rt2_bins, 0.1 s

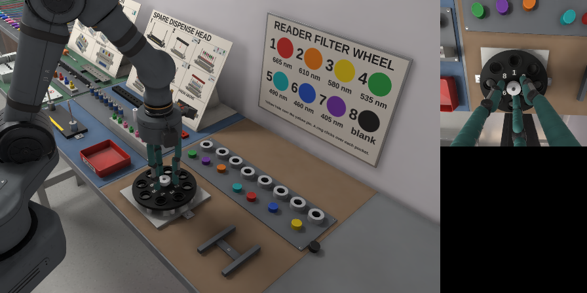R 424 -126 58, 1 0 -100, 41 -91 0, 40. Base. Camera -197 -570 705, 73 35 -59, 44 -90 3

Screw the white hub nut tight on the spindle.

0 128 128 128 127 128 171 175 128 128 128
